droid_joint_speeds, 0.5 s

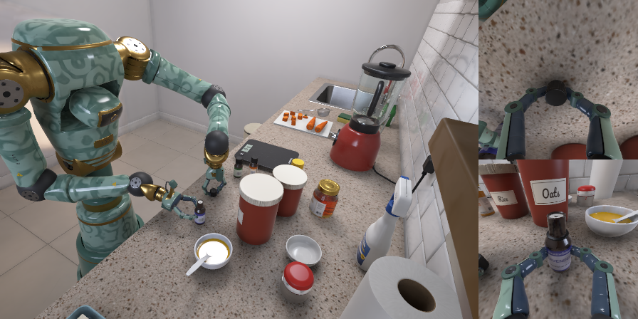R joints -9 -1 -34 106 -53 -29 137, 376 20 34, 96 19 -23, 19 -98 0, 20, tips 0 -15 95, 0 16 95. L joints 59 42 -78 104 -116 85 116, 359 128 16, -1 0 -100, 56 83 -1, 14, tips 0 11 95, 0 -15 95. Torso joints 483. Camera 664 -379 520, -35 76 -54, 88 47 9

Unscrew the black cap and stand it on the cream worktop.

[0.00, 0.00, 0.00, 0.00, 0.00, 0.00, 0.00, 0.94, 0.000, -0.010, 0.012, 0.000, 0.003, 0.025, -0.02, -0.01, -0.01, -0.03, -0.02, -0.03, -0.04, 1.00, 0.000, 0.009, 0.012, 0.000, -0.003, 0.022, 0.000]
